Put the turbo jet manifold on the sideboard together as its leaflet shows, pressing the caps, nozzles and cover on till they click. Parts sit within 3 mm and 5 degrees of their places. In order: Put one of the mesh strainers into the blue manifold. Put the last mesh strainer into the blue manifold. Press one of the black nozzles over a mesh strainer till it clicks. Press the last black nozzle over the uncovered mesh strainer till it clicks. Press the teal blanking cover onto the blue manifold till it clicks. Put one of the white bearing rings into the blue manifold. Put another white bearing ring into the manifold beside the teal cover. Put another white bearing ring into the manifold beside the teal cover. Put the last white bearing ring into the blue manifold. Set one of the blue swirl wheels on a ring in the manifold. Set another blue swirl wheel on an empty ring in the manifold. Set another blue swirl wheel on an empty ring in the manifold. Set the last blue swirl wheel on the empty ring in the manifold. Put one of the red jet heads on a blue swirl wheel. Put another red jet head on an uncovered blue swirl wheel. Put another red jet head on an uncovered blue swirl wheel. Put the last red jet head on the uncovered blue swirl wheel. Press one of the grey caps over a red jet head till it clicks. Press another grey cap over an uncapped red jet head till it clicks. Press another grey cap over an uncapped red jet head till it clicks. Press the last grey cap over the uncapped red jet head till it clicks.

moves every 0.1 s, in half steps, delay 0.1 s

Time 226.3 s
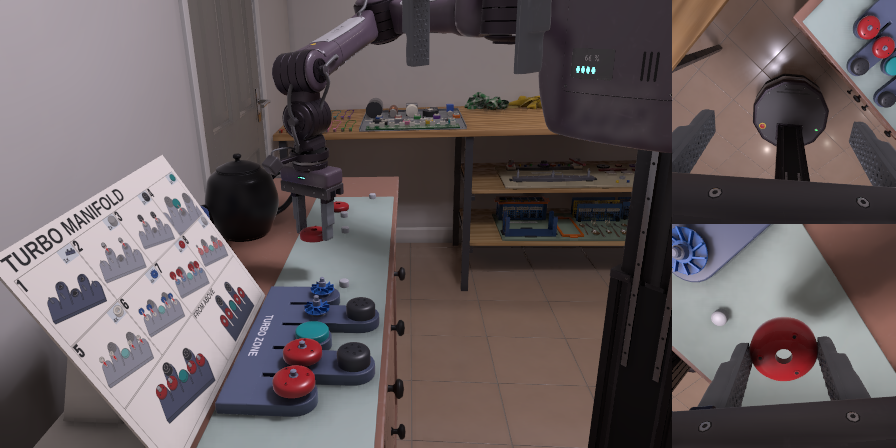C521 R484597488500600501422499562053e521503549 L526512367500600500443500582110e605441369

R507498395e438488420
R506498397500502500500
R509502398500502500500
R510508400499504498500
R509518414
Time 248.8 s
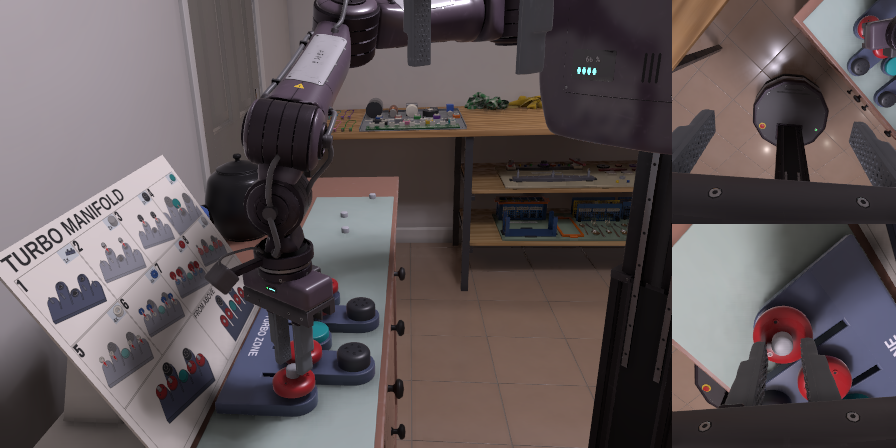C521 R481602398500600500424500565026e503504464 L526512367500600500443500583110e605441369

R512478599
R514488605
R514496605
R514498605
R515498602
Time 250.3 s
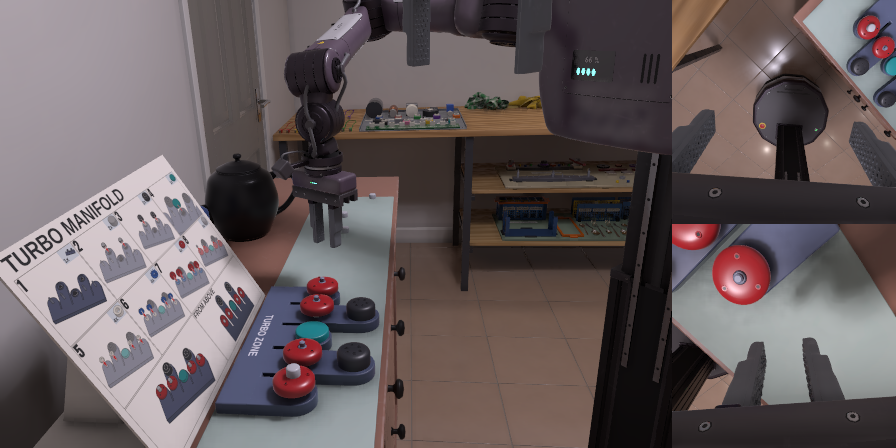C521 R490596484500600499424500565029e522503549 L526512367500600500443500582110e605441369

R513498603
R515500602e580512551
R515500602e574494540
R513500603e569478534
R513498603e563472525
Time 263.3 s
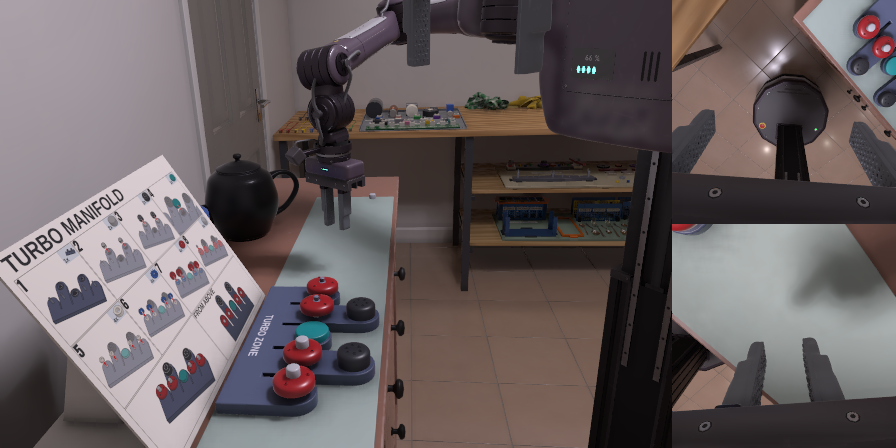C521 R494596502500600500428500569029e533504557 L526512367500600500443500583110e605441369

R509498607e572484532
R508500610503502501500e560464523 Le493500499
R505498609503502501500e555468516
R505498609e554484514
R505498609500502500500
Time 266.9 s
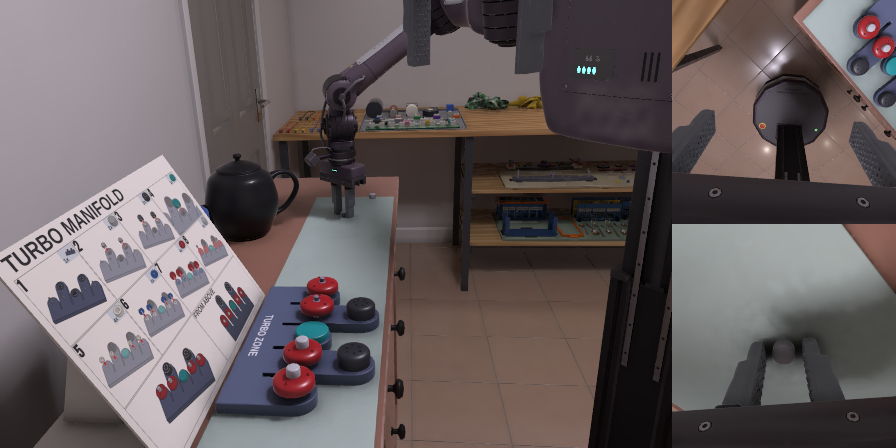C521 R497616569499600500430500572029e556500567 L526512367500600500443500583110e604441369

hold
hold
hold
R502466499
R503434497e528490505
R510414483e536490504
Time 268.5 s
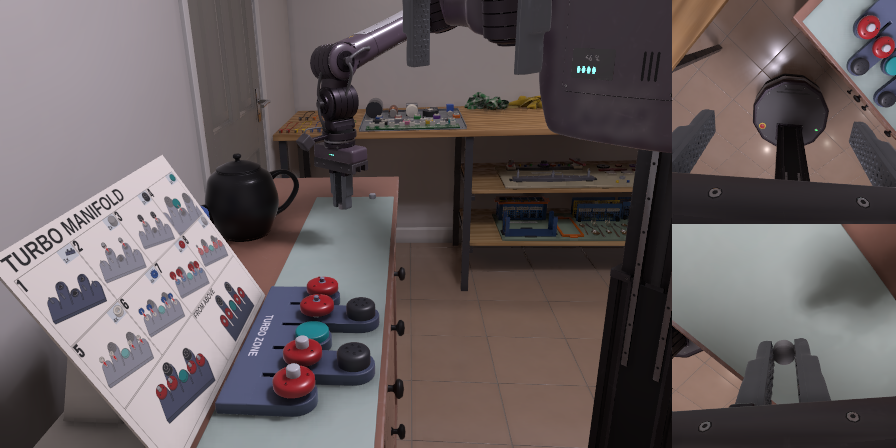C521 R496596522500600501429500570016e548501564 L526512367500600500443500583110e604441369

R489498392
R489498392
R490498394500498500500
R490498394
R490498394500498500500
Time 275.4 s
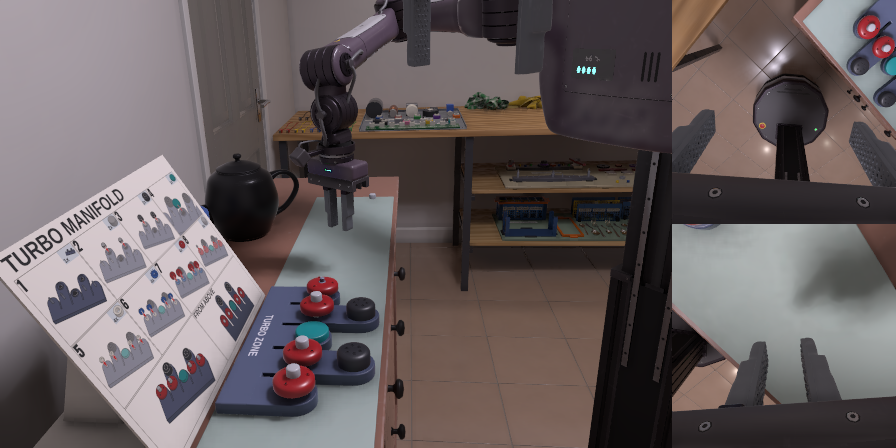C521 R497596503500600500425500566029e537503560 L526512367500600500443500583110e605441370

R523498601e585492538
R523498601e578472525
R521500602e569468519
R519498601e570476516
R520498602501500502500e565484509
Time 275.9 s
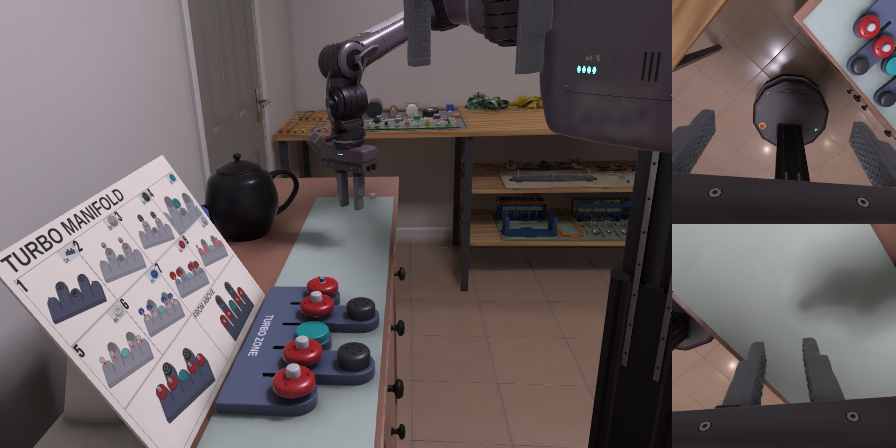C521 R502596529500600500425500566029e556499566 L526512367500600500443500583110e605441369

R521500602e557484506
R521498602e546488502
R521498602e537488500
R521498602e530486498
R521498602e523490499
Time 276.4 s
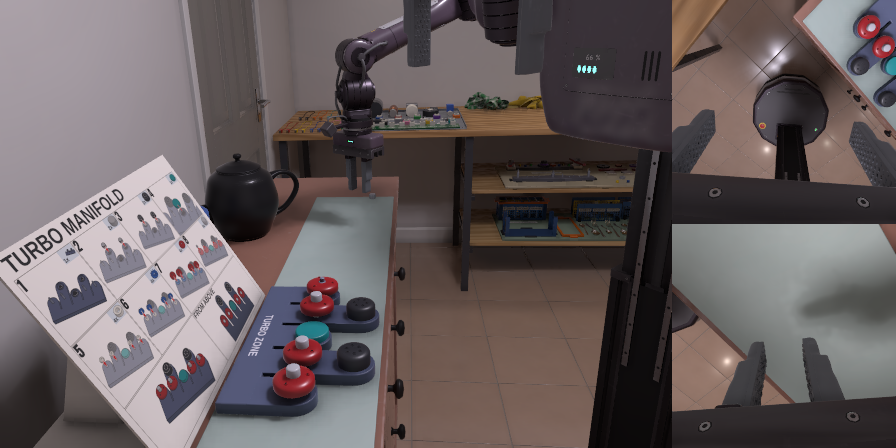C521 R508596560500600500425500566029e574494568 L526512367500600500444500583110e604441369

R521498602
R523500601
R523500601
R521506602
R522514597
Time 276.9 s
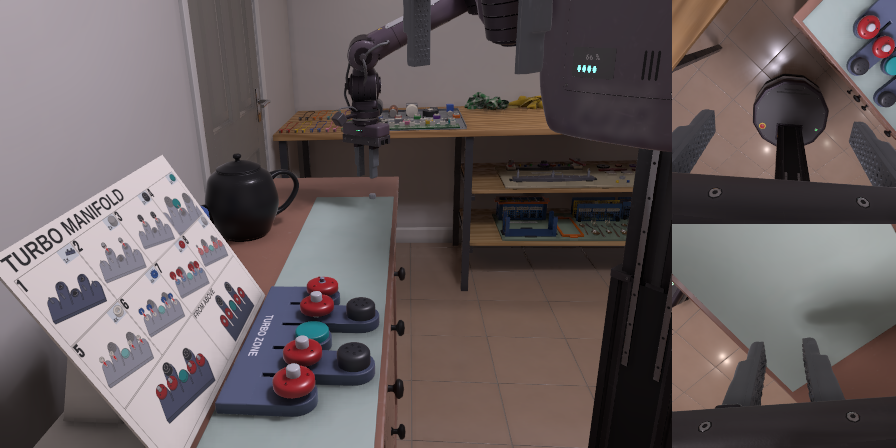C521 R513597589500600500425500566029e575491567 L526512367500600500443500583110e604441369

R517530582
R514542564
R508542534e475530502
R505534511
R504518500
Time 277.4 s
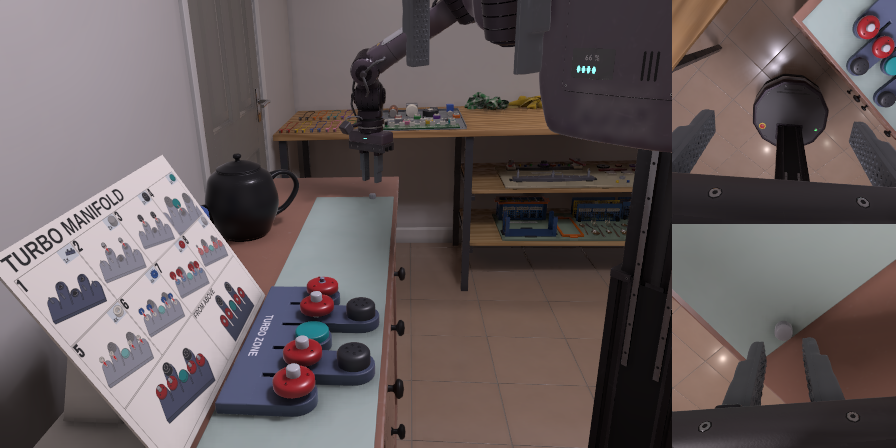C521 R516607603500600500425500566029e569497568 L526512368500600500443500583110e604441369

R503504497
hold
R502498499
R502502499
R502520499
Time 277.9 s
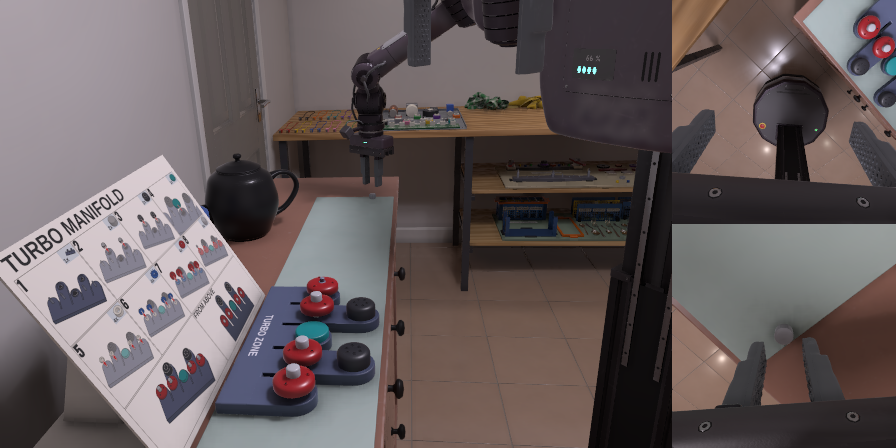C521 R516608603500600500425500566029e569497568 L526512367500600500443500582110e604441369

R502536499
R504534498
R504524498
R504512498
R504502498
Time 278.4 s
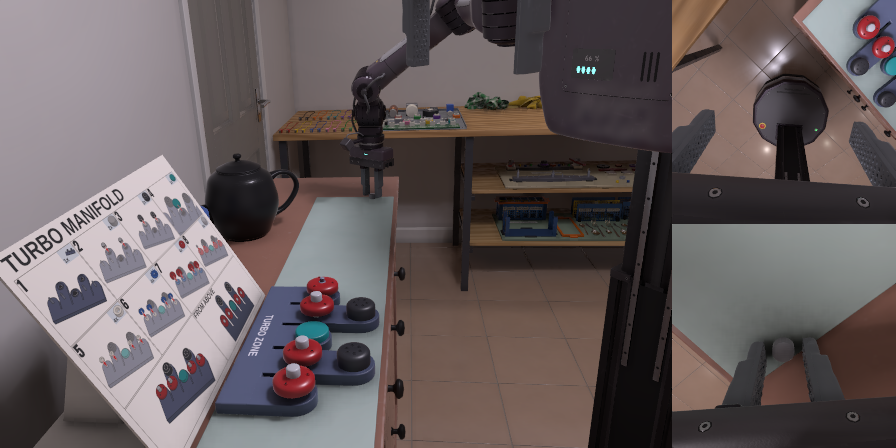C521 R516616603500600500425500566029e566501568 L526512367500600500443500582110e604441369

hold
R502498499500500500471
hold
hold
hold
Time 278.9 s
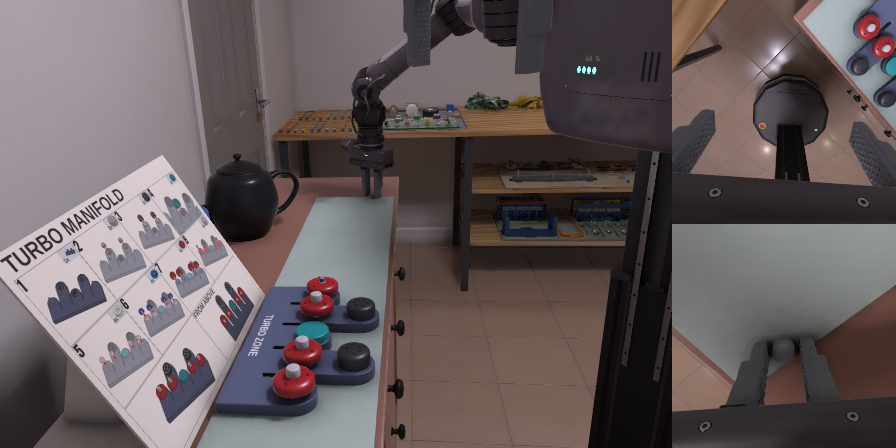C521 R516616603500600500425500566018e566501568 L526512367500600500443500582110e604441369

R504498498
hold
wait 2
R504466498
R501434493
R498418470
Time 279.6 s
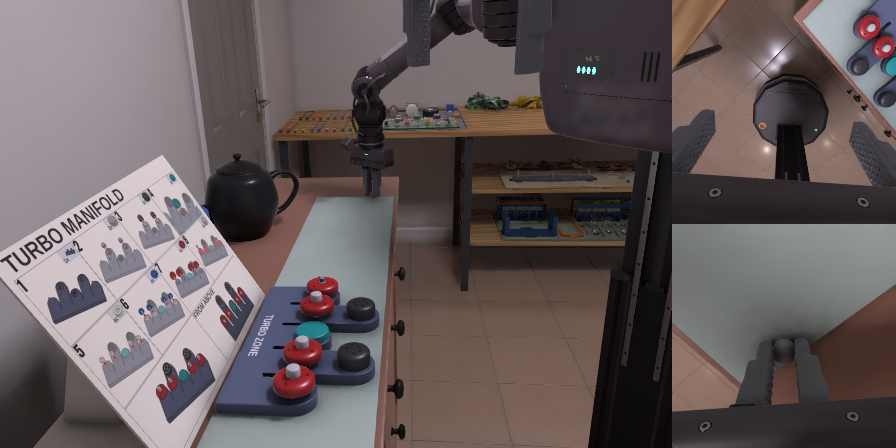C521 R516611603500600500425500566016e568497568 L526512368500600500443500582110e604441369

R492420440e536468498
R488442416e532482497
R483468399e519492498
R480486391e504504500
R478496392
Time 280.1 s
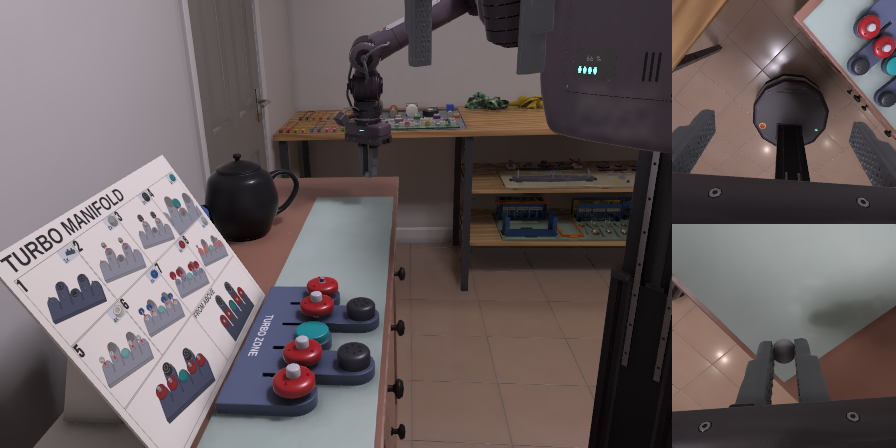C521 R513596585500600501425499566016e576492567 L527512367500600500443500582110e604441369

R480500391
R482498390
R484498390
R482498390e460520502
R482498390
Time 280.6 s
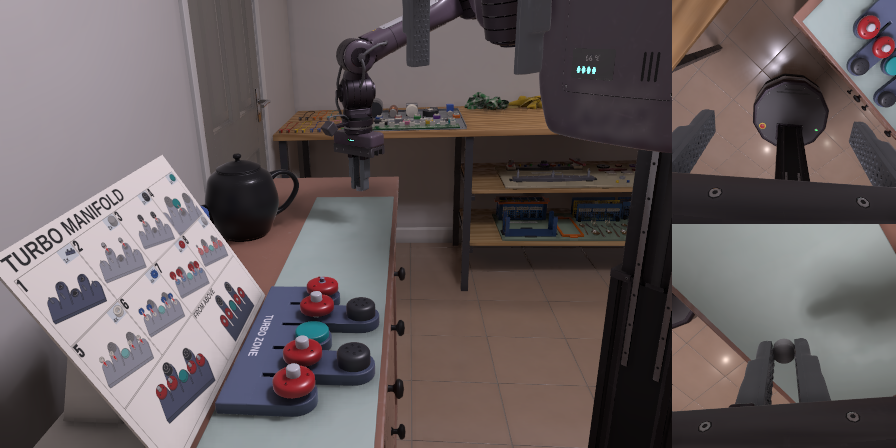C521 R506596552500600501425500566016e570495568 L526512367500600500443500582110e604441369

R482498392
R481500393
R480500391
R482498390
R482498392
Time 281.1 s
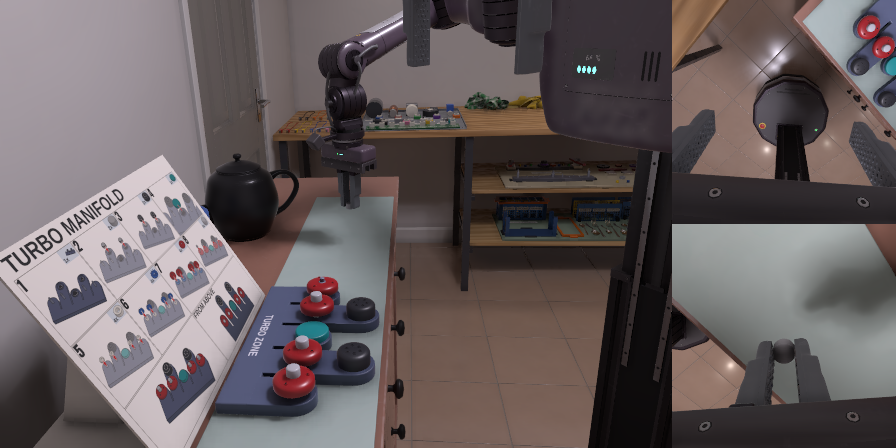C521 R500596525500600500425500566016e554498566 L526512367500600500443500583110e604441369

R482498390
R482498390
R482498392
R482498392
R482498392
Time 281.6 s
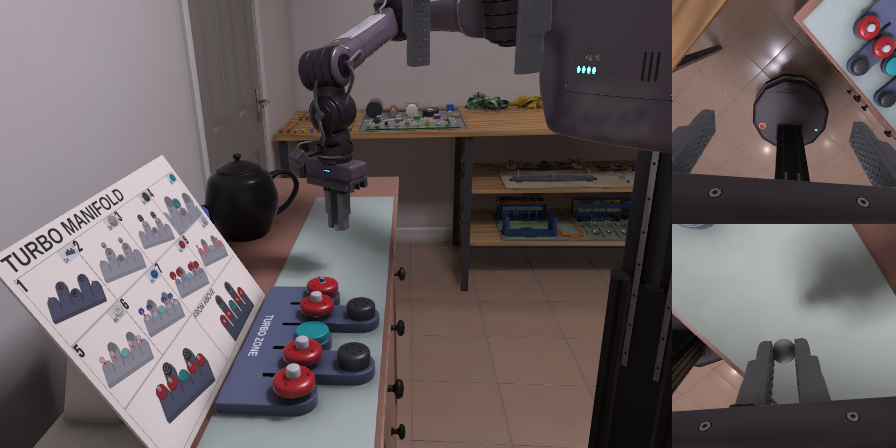C521 R494596495500600500425500566016e529503555 L526512367500600500443500582110e605441369

R481498393
R482498401e431508420
R487500412e444502424
R492500436e462502440
R496502460e476504460
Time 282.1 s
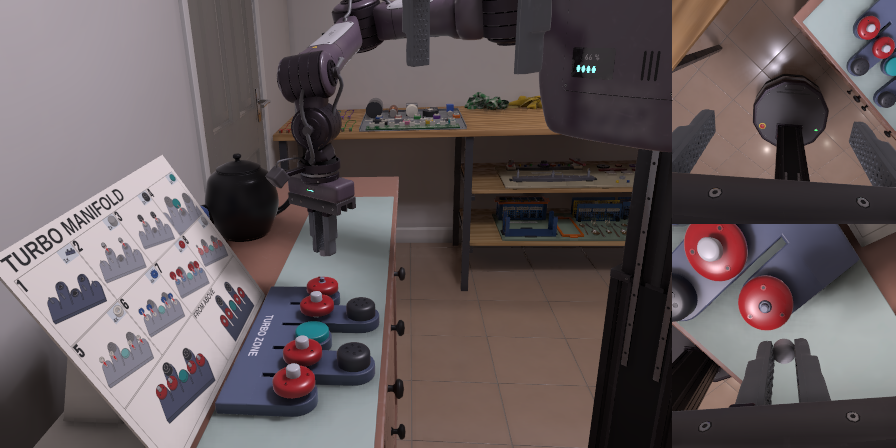C521 R489596467500600501425500566016e509506534 L526512367500600500443500582110e605440369

R499500483
hold
hold
hold
hold
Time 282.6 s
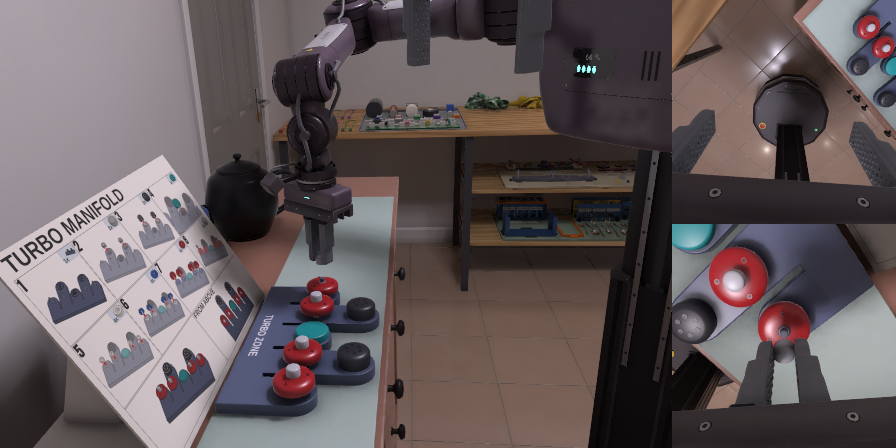C521 R488597462500600500425500566016e506506529 L526512368500600500443500583110e605440369

hold
hold
hold
hold
R503514501
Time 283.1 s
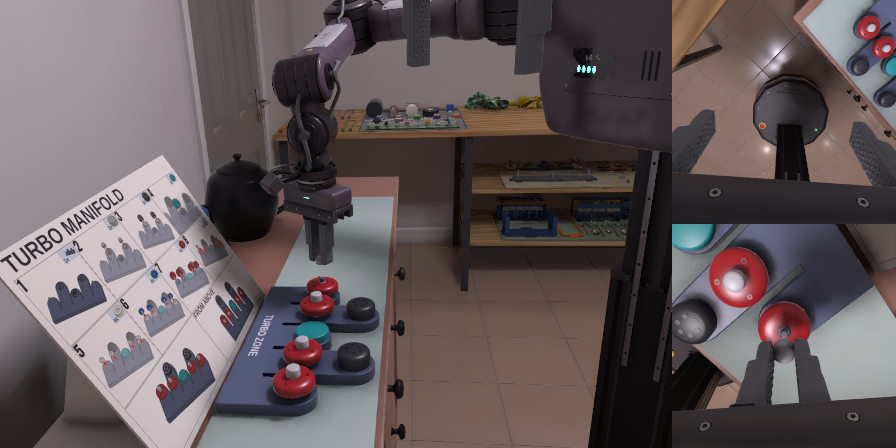C521 R488597462500600500425500566016e506506529 L526512367500600500443500582110e605441369

R503528501
R504526498
R504520498
R502514499
R503510501
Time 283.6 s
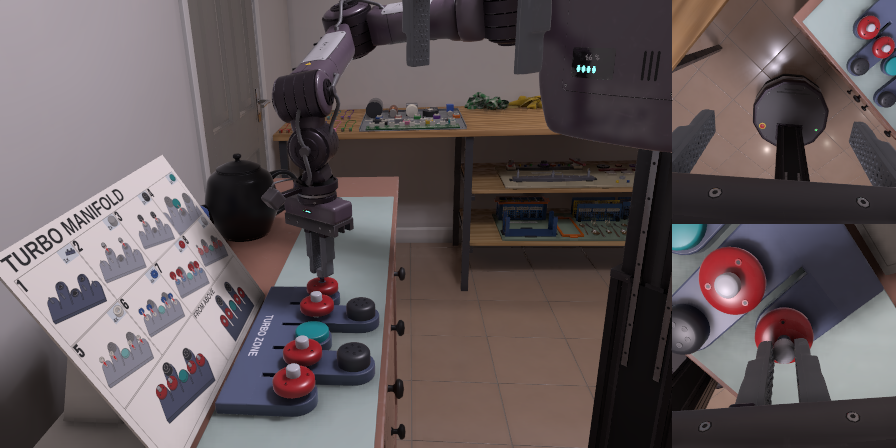C521 R488603462500600500425500566016e506508528 L526512367500600500443500583110e605441369

R504510500
R504510500
hold
hold
hold
R503510501
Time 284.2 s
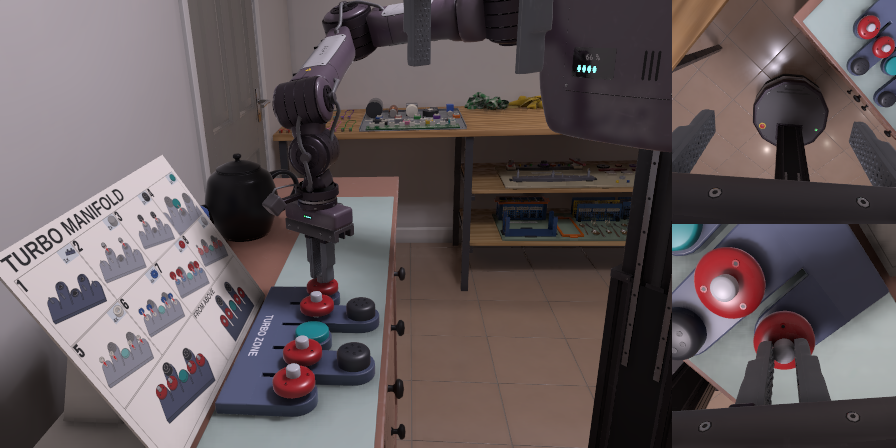C521 R488605462500600500425500566016e506509528 L526512367500600500443500582110e605441369

R503516501
R503520501
R503522501
R503524501
hold
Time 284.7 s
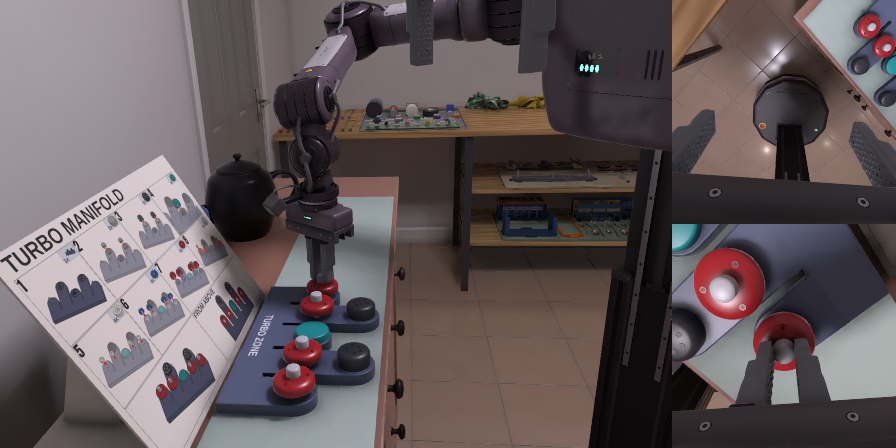C521 R488605462499600500425500566016e506509528 L527512367500600500444500583110e604441369

hold
R504512500
R505502502
hold
R504500500
hold
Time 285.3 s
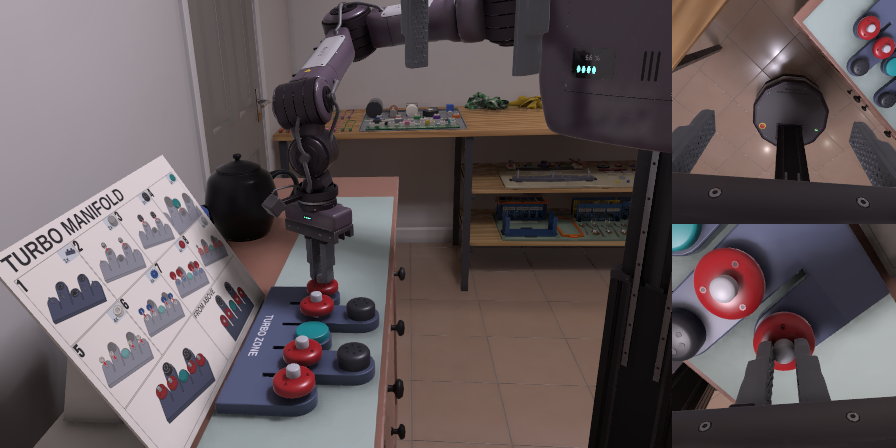C521 R488605462500600500425500566016e506509528 L526512367501600500443500582110e605441369

hold
R504500500500500500510
hold
hold
hold
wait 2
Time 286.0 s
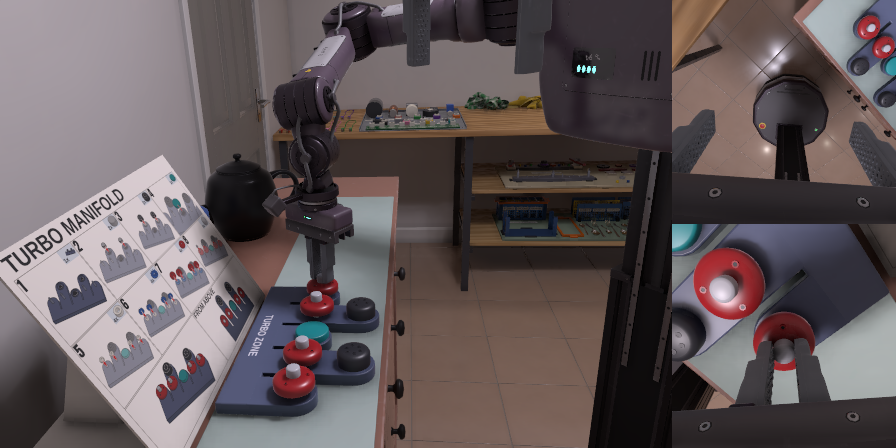C521 R488605462500600500425500566016e506509528 L526512367500600500443500582110e605441369

hold
hold
R502494499
R502476499
R503452501500500500503
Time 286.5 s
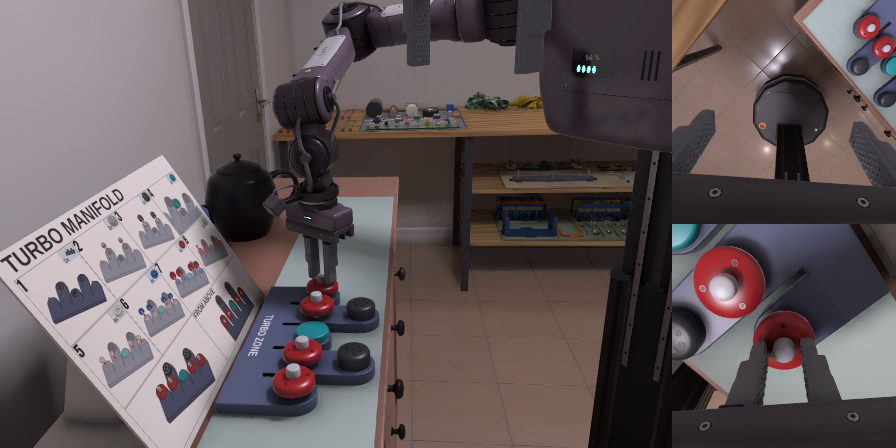C521 R488604462500600500425500566026e506509528 L526512367500600500443500583110e605441369

R507432506
R513422514500500500521e509468520
R524428531e518462532 Le492504501
R532442545e531472543
R533464547
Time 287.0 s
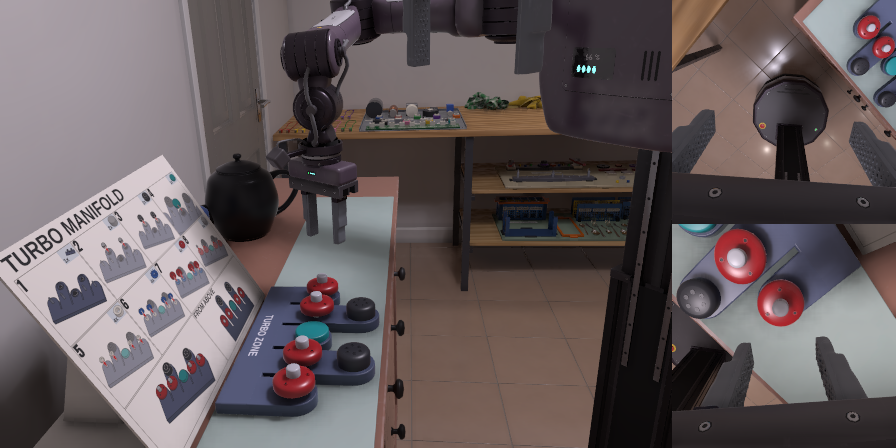C521 R491587467500600500425500566050e509502534 L526512367500600500444500583110e605441369

R527480538
R516492522
hold
hold
hold
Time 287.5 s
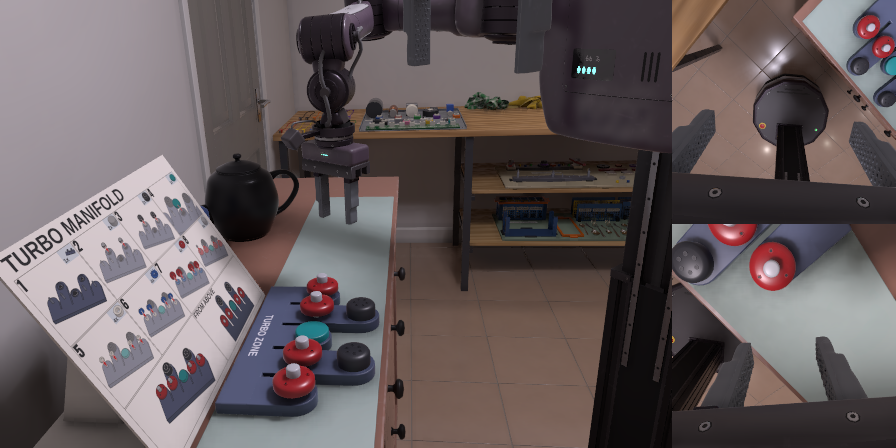C521 R495583474500600500425500566050e515501543 L526512367500600500443500583110e605441369

hold
hold
hold
hold
R504498498
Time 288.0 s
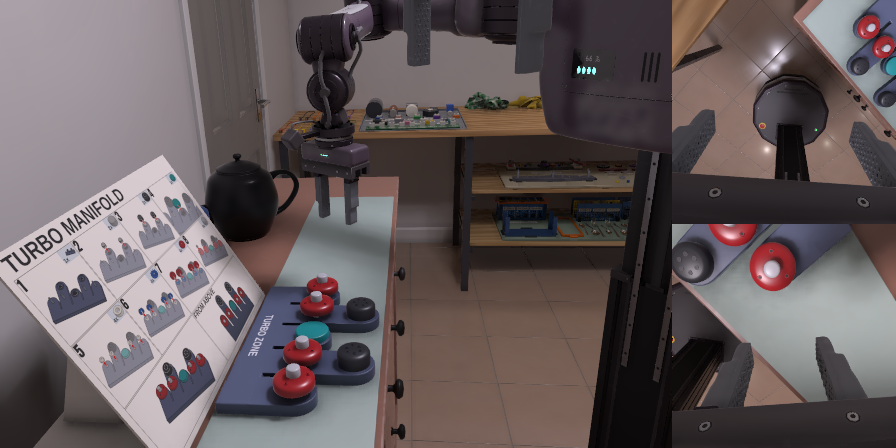C521 R495583474500600500425500566050e515501542 L526512368500600500443500583110e605441369

hold
hold
hold
hold
hold
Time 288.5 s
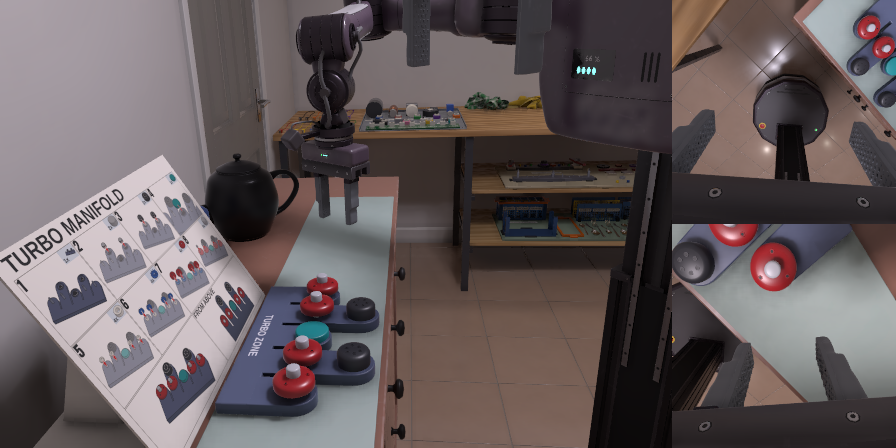C521 R495583474500600500425500566050e515501542 L526512367500600500443500583110e605441369

hold
hold
hold
hold
hold
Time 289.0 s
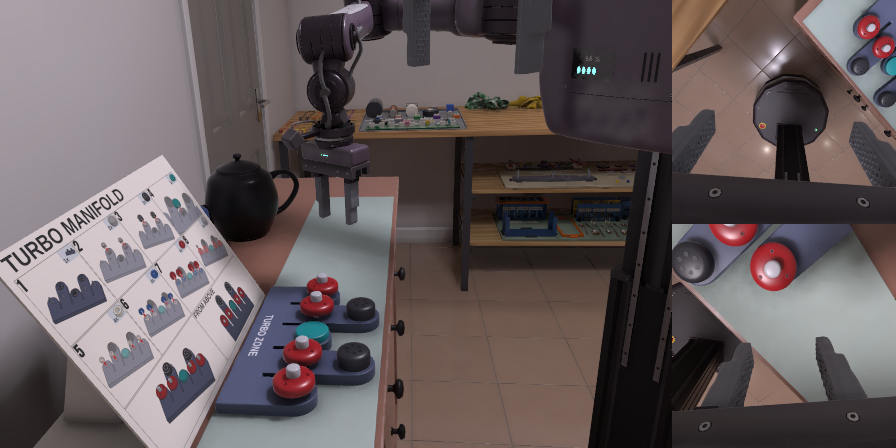C521 R495583474500600500425500566050e515501542 L526512367500600500443500583110e605441369

done
